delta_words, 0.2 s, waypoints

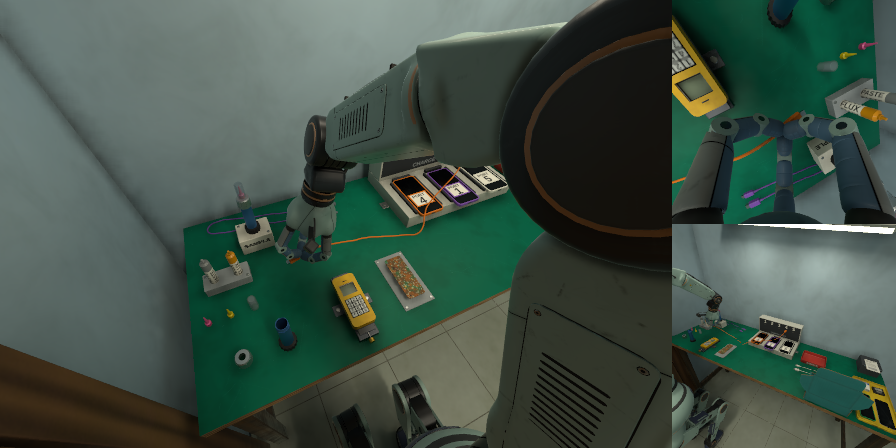R -74 466 328, -28 95 -16, -85 -16 50, 0, tips 0 -8 133, 5 4 131, -8 5 133. Base. Camera 558, 0 75 67, 100 0 0

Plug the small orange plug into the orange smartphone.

R right 47 up 18 away 11 tipaway 1 cw 10 tipright 2t500510493i490493492m513492490
